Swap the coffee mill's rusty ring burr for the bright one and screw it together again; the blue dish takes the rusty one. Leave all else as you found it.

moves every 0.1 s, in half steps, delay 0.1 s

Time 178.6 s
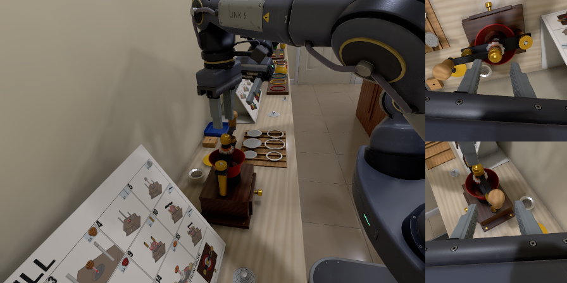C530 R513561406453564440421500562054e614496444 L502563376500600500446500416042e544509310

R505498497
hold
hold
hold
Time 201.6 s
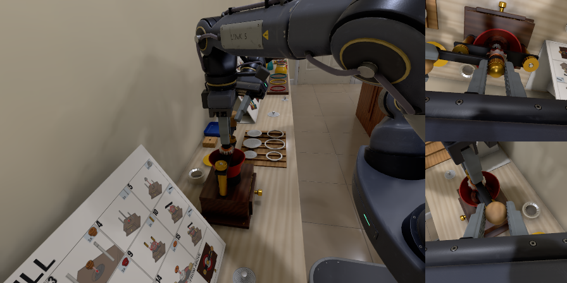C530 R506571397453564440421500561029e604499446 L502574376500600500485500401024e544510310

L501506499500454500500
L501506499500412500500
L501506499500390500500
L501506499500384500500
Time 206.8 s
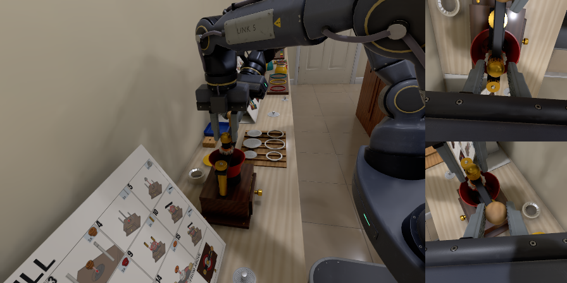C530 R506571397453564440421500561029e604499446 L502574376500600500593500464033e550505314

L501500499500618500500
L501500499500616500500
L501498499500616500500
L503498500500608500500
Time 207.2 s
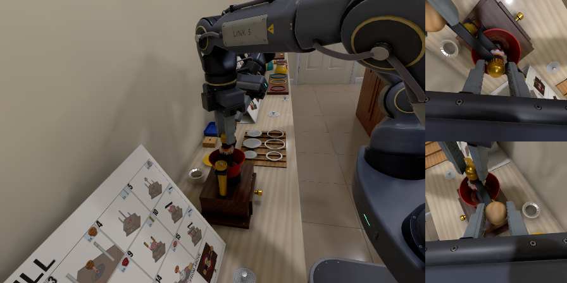C530 R506571397453564440421500561029e604499446 L502574376500600500545500411033e546507312

L501500499501570501500
hold
L503498497500504500500
L503498500500500500482
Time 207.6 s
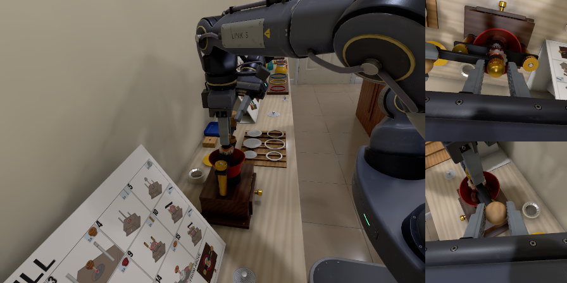C530 R506571397453564440421500561029e604499446 L502574376500600500484500401033e544509310

hold
hold
hold
hold
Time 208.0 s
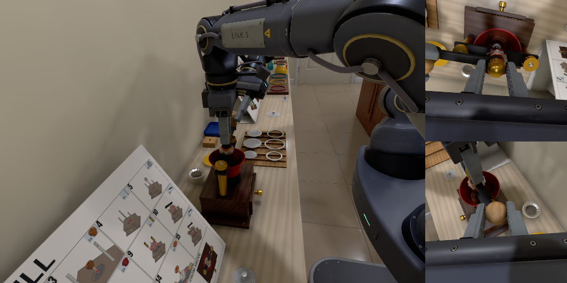C530 R506571397453564440421500561029e604499446 L502574376500600500484500401030e544509310

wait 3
L501502499
L501506499500492500500
L501506499500454500500
L501506499500412500500
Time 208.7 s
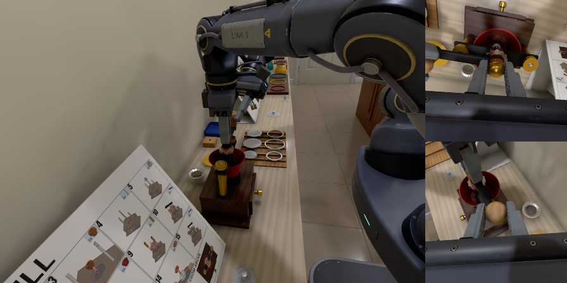C530 R506571397453564440421500561029e604499446 L502574376500600500485500401024e544509310

L501506499500390500500
L501506499500382500500
L501506499501382499500
L501506499501380499500
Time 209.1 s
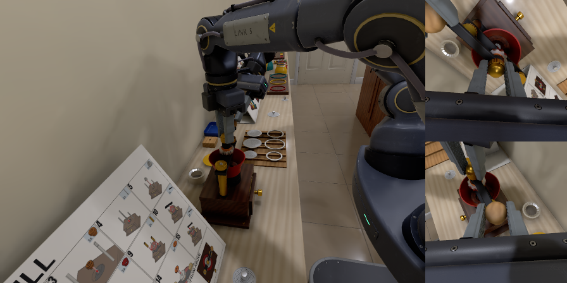C530 R506571397453564440421500561029e604500446 L502574376500600500553500415024e548506312

L501506499500382500500
L501506499500382500500e509494514
L503506497500382500500
L503506497500382500500
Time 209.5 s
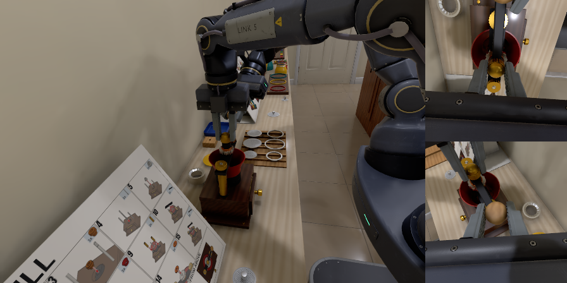C530 R507571397453564440421500561029e604500446 L502574376499600500599501484024e551504315

L503506497500382500500
L503506497501380499500
L504506498501382499500
L504506498500380497500
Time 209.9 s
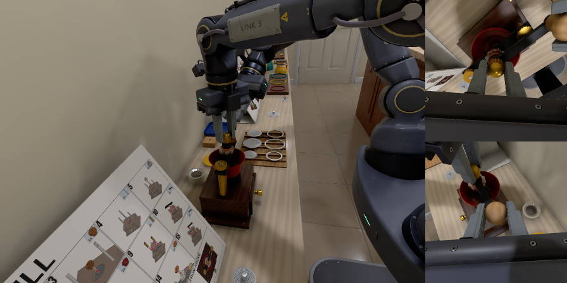C530 R506571397453564440421500561029e604500446 L502574376499600500585501553024e554502318

L503506500499384499500
L504506498500382500500
L504506498500384500500
L504506498501382499500
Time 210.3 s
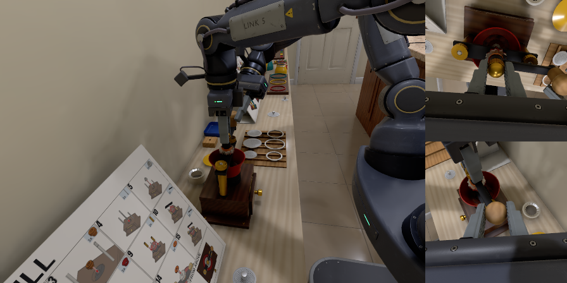C530 R506571397453564440421500561029e604500446 L502574376499600500506500600024e558500322

L503506500501382499500
L503506500500384500500
L503506500500384500500
L503506500500382500500
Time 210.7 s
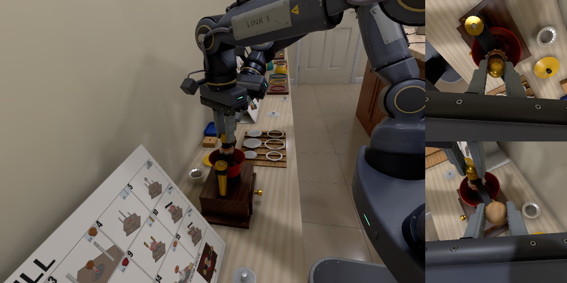C530 R506571397453564440421500561029e604500446 L502574376500600500430500571024e561499327

L503506500500382500500
L503506500500380500500
L503506500500382500500
L503506500501390501500
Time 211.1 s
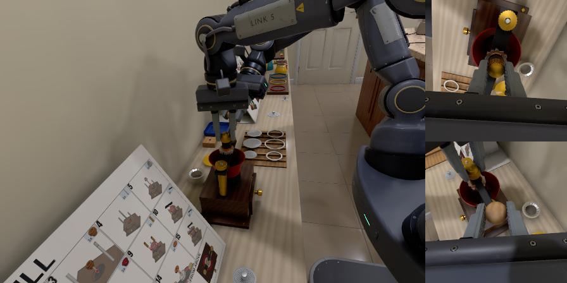C530 R506571397453564440421500561029e604500446 L502574376500600499400500496024e565499332

L504502498500430500500
L504498498
L503492500
L501486499
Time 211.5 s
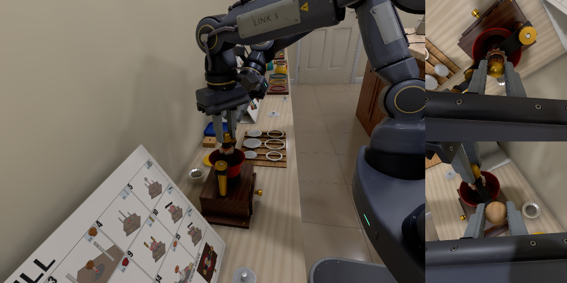C530 R506571397453564440421500561029e604500446 L502574376500600500415500447024e567499335

L501486499
hold
hold
hold
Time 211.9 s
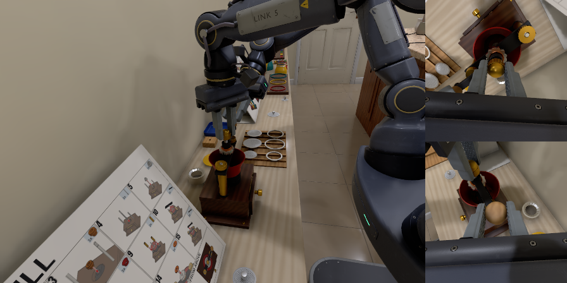C530 R506571397453564440421500561029e604500446 L502572376500600500415500447024e567498335

L501488499
L503476497501502501500
L507468495501516501500
L514470491500534500500
L528486480500558500500
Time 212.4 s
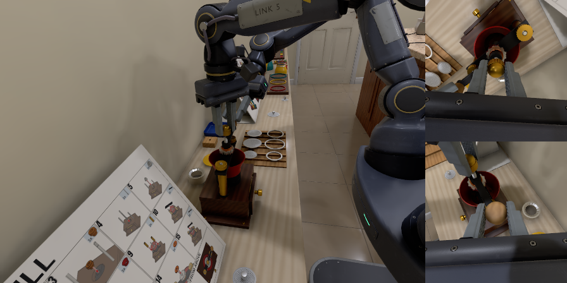C530 R506571397453564440421500561029e604500446 L503568376500600500413500450024e568498334

L546508469500574500500
L561530458500584500500
L568544453500588500500
L573556450499592499500
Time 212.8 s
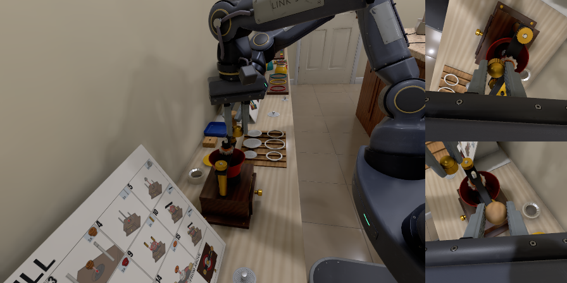C530 R506571397453564440421500561029e604500446 L511569370500600500400500497024e572493324

L575564451499596499500
R501488499 L565572456500596500500
R501476499 L556580461501600499500
R501464499 L542588470501600499500
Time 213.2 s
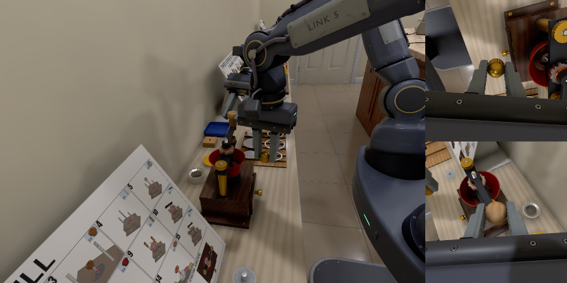C530 R506570397453565440421500561029e604499445 L525582361499600500420500560024e576490312

R503460500 L530592481500596500500
R517456502 L516598490500592500500
R536456502 L508600494500590500500
R567478503 L503586497500576500500
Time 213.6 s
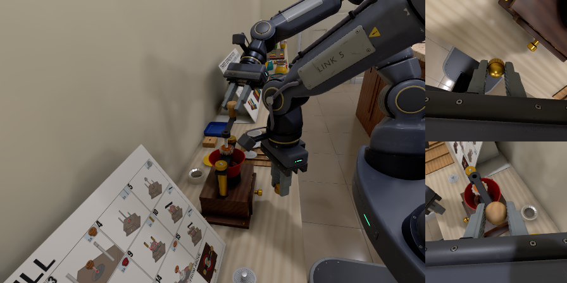C530 R508562397453565440421500561029e608497444 L531602356500600500478500598024e570492311

R594506503 L504570498500560500500
R606530503 L503550500500536500500
R608544505 L501538499500516500500
R601566504 L500528500501506501500
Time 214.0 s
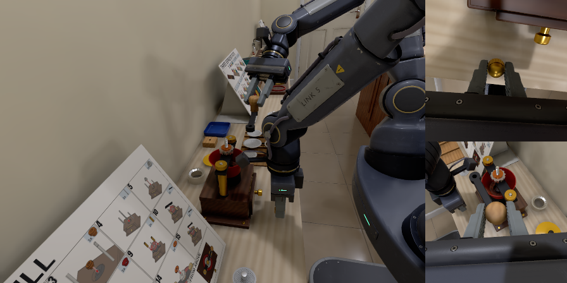C530 R522561398453564440421500562029e624493440 L532617356501600500520500598024e560498317

R587586504 L501518499
R562606502 L501510499
R538616502
R520622499
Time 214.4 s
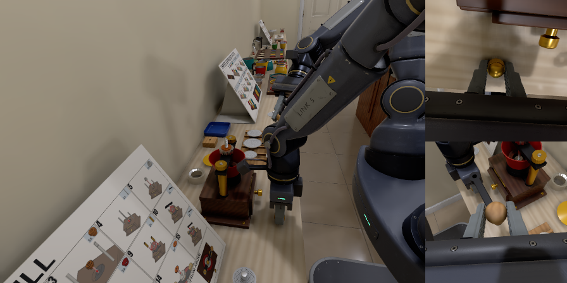C530 R542579399452564440421500562029e630492437 L532622356500600500524500597024e558500319

R508614499500500500500
R506602500
R503580500
R503558500
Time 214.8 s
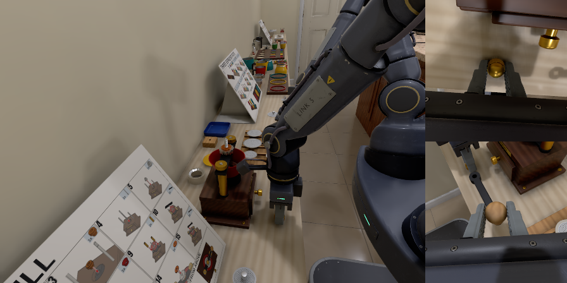C530 R544603399453564439421500562029e613501452 L532622356500600500524500597024e558500319

R501540499
R501526499
R503518497500500500521 L501500499500500500518
R501510499
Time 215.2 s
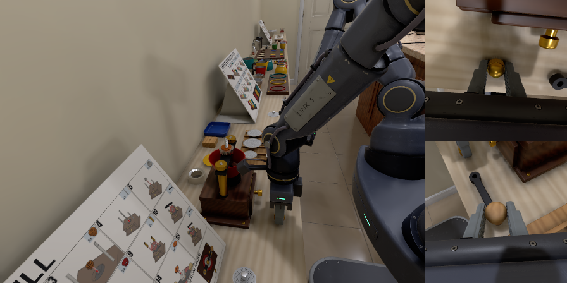C530 R544613399453564439421500562029e606510461 L532622356500600500524500597024e558500319

hold
R501498499
hold
hold
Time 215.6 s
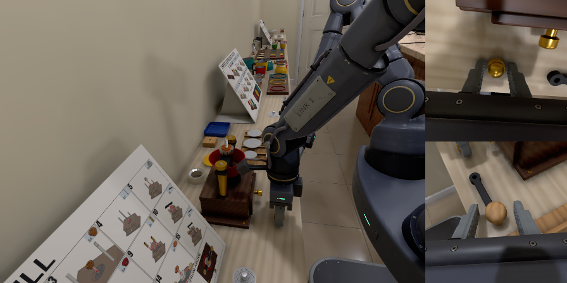C530 R544615399453564440421500562050e605512463 L532622356500600500524500597041e558500319

hold
hold
R507490507 L501486499
R514482515 L501472499500500500460
R523470525 L501454499500504500460
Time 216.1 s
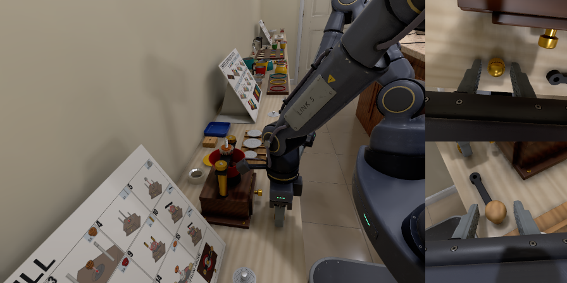C530 R545613400453564439421500562050e606511462 L532621356500600500524500597042e558499319

R527460529500500500503 L500444500500510500460
R520448523 L500430500500528500500
R502438507 L501422499500550500460
R474422487499500501500 L501404499500572500500
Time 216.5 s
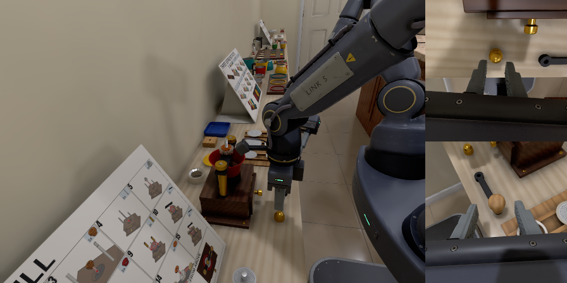C530 R549605405453564440421500562053e615501453 L532608356500600500538500593019e564496312

R451410470497500503500 L501384499500588500500
R429414456496498504500 L501374499500594500500
R415424449495500503500 L501374499500596500500
R404434445493500505500 L500372500499598499500
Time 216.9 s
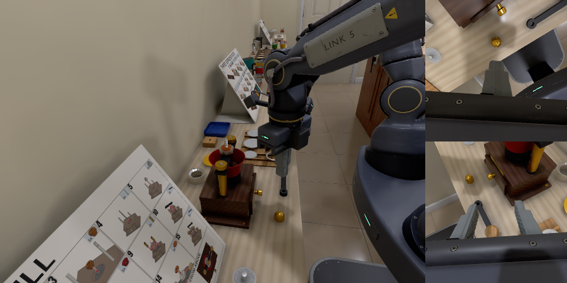C530 R537588399452562438421500561053e621495444 L532584356500600501585500553000e572492300

R404440442493500505500 L501370499499600499500
R409448446493500505500 L499378501500598500500
R416456450495502503500 L493388505500598500500
R424474457496502504500 L482412514500600500500
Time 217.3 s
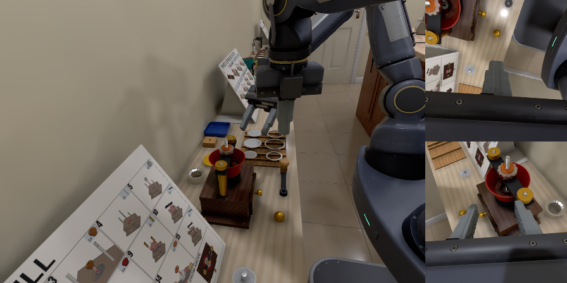C530 R518576388451558435421501561053e610497444 L531558356500600501599500485000e578491294

R438494464496502504500 L470442522500598500500
R456514469 L451476534499600501500
R474526475 L438506544499598501500
R480530474 L425536551500598500500
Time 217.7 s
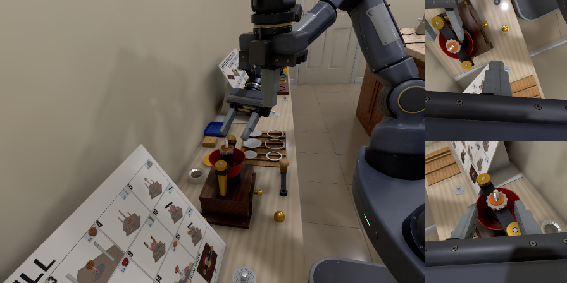C530 R506576380449556435421500561053e598501444 L523548362500600500565500424000e572493297

R480526472 L418556556500598500500
R483520474 L421566553500594500500
R489514482 L435564544501584501500
R496506489 L457560531501570501500
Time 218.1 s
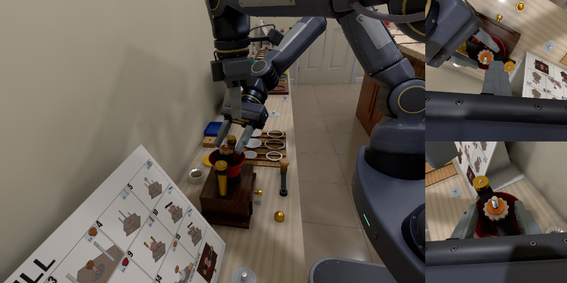C530 R502581376449556435421500562053e590505444 L509558371501600500511500401000e555501308

L476552519501552501500
L491544508501530501500
L497540500
L501538499
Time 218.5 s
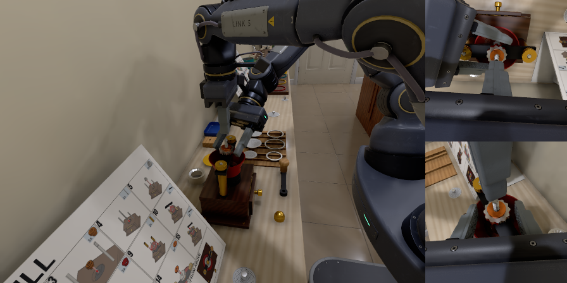C530 R501582374449556435421500562053e589505444 L502570376501600500471500404000e547507312

L503536500
L503530500
R500500500500500500474 L503534497
L503536497
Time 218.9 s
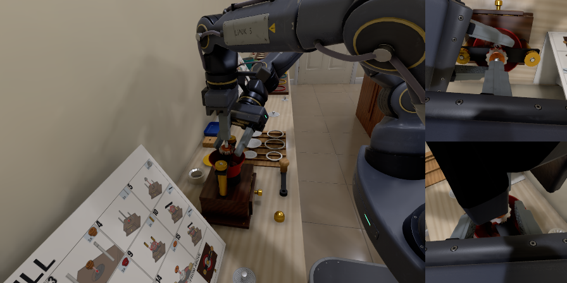C530 R502581374449556435421500562053e589505444 L502573376499600501471501404000e546507311

hold
hold
L501536499
hold
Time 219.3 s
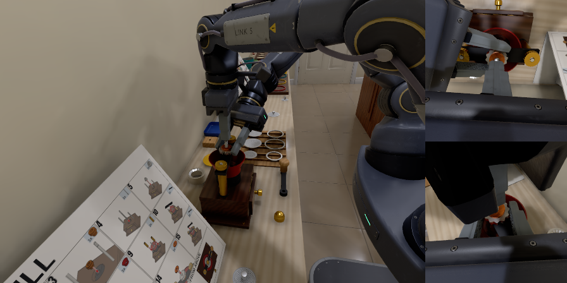C530 R501582374449556435421500562037e588506444 L502573376499600501471501404000e546507311

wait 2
R504498498500488500500
R504498498500476500500
R504498498500466500500
R505498497500462500500
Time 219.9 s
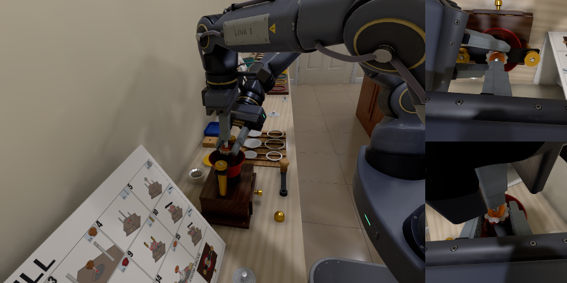C530 R501582374452556432419500558037e587506444 L502573376499600501471501404000e546507311

R505498497500458500500
R505498497500458500500
R505498497500458500500
R505498497500460500500
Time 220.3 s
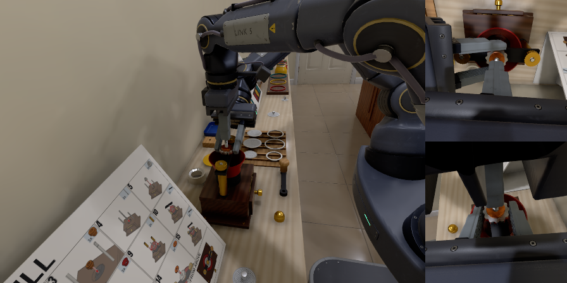C530 R502582374475556421405500531037e581511444 L502573376499600501471501404000e546507311

R504498498500466500500
R504498498500474500500
R504498498500484500500 L503526497
L503514497
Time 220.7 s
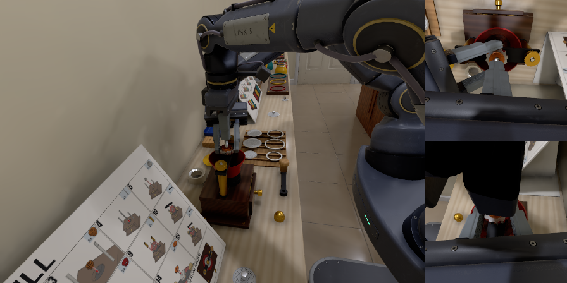C530 R502582374495556417400500507037e574517443 L502573376499600501471501404000e546507311

L503504497
R503498500500500500513 L503498497499500499540
L501496499500500500540
L503496500500500500540
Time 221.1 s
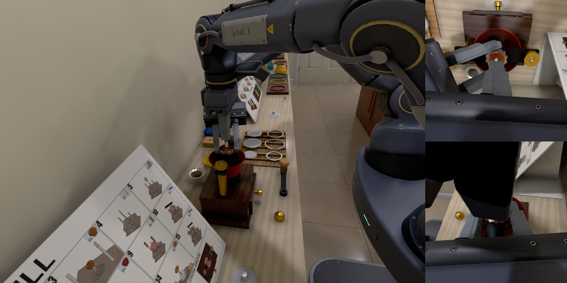C530 R502582374497556417400500504037e573517443 L502573376500600500471500404000e546508312

L503496500500500500540
L503498500500500500527
R501500499
hold
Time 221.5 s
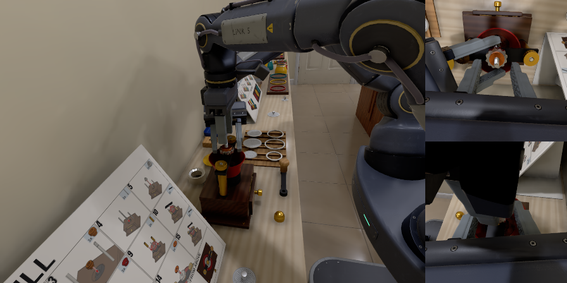C530 R502581374497556417400500504050e573517443 L502573376500600500471500404048e546507312

hold
R501498501
R502492510
R503484521
R504470541e515490508
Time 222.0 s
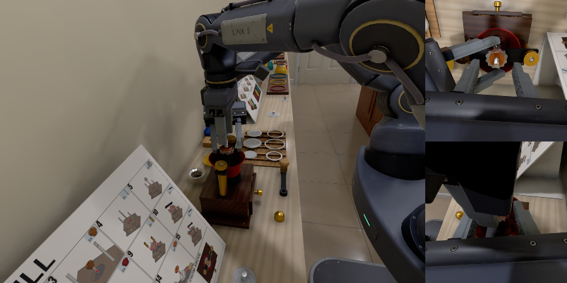C530 R502581375497556417400500504050e574517443 L502573376501600500471500404048e546507312

R504458562e522486511
R505448576 L503508500
R505446579 L503520500
R504454568 L501534499
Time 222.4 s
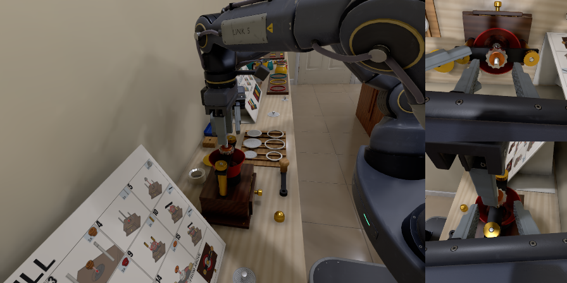C530 R503573387497556417400500504050e578514446 L502573376500600500471500404048e546507312

R503462554 L503540497
R502474537 L501534499
R503484521 L501520499
R502492510 L501510499
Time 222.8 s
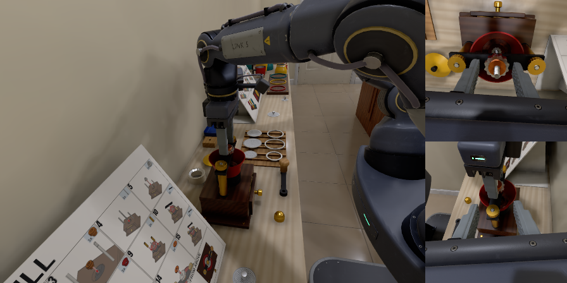C530 R503565399497556417400500504050e581513448 L502581376501600500471500404048e545509312

hold
hold
L501498499501500501479
hold
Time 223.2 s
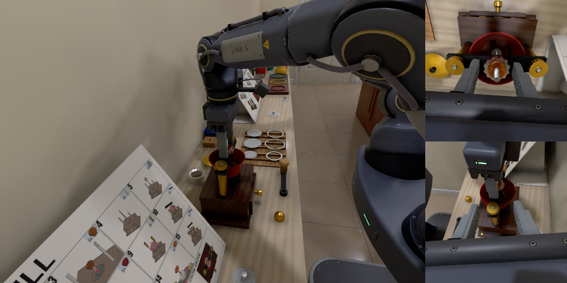C530 R503564400497556417400500504050e582513449 L502582376501600500471500404048e545509312

hold
hold
hold
hold
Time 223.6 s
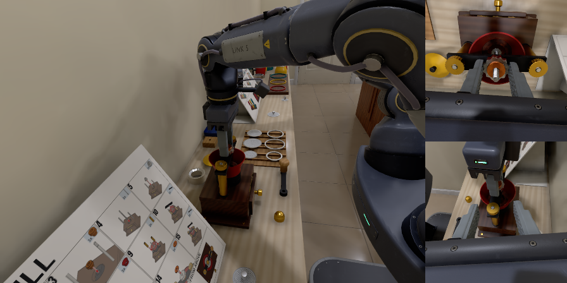C530 R503564400497556417400500504050e582513449 L502582376500600500471500404036e545509311

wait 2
R504498501503510500492
R509498505507520501500 L501500496
R513500512515538498500 L501504496
R518500519524556494500 L503506497500494500500
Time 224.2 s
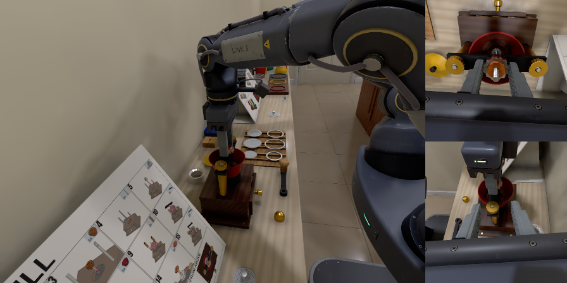C530 R504564401489559420401500514042e585511448 L502582376500600501471501404036e545509311

R526500525528572490500 L503508497497456500500
R532500531530582484500 L503508497499416499500
R535500533528584480500 L501508496499400499500
R532498531524578479500 L501508496499402499500
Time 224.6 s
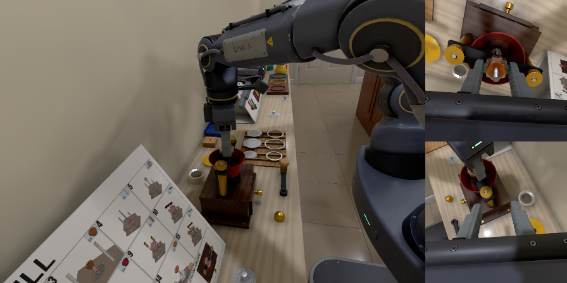C530 R509565406460575447421501562042e605497441 L502582376500600501509501400036e546508312

R533498532521578476500 L501508499499404499500
R536498529515576474500 L503508497499404499500
R541496529512578471500 L503508497499402499500
R546498530509584465500 L503508497499396499500
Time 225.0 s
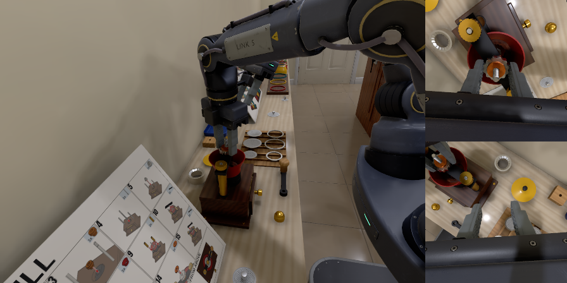C530 R517564413455587482465501594042e617491433 L502582376500600501569501428036e549505315

R550496531505590461500 L503508497499390499500
R553498528499592462500 L503508497500388500500
R554498524492588464500 L503508497500390500500
R551496518488582468500 L501508499499390499500
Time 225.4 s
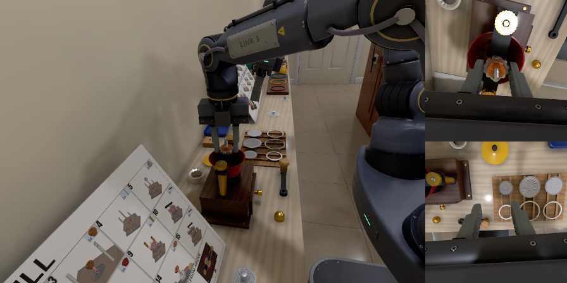C530 R527564419476597506528501596042e616490429 L502582376499600501600501497036e552503319

R545496516484574473500 L501508499499388499500
R535496509486560480500 L501508499500388500500
R529496507488546484500 L503508497500386500500
R519498503492530491500 L503508497500386500500
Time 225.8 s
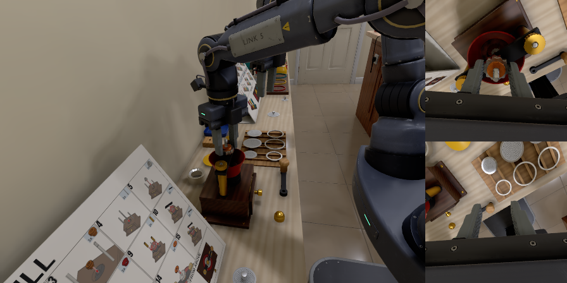C530 R535563422496600503570501571042e614490428 L502582376499600500572500569036e556501323

R510498501494518495500 L503508497500388500500
R506498500 L501508499500386500500
L501508499500388500500
L501508499500386500500
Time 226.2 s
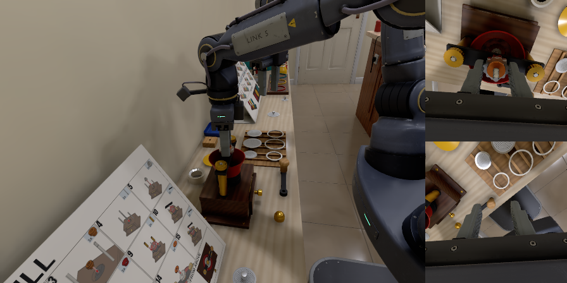C530 R537563422500600500578500563042e614490428 L502582376500600500501500600036e559500327

L503508497500388500500
L501508499500388500500
L501508499500386500500
L501508499500390500500
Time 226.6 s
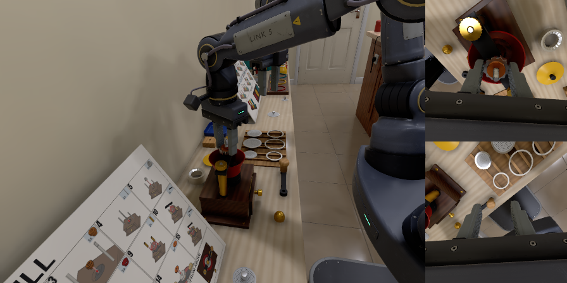C530 R537563423500600500578500563042e614490428 L502582376500600500429501570036e563500332

L503508497501390501500
L503508497500386500500
L501506499500406500500
L501502499500444500500
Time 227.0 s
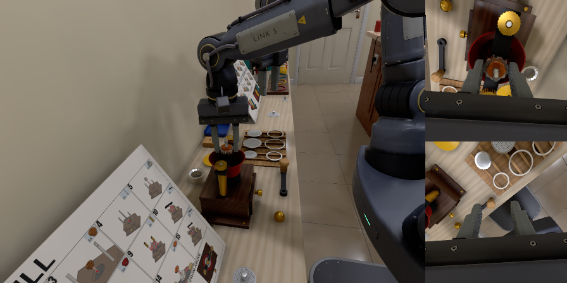C530 R537563423500600500578500563042e614490428 L502582376500600500400500510036e566500337

L501500499500480500510
L501500499499496501509
hold
hold
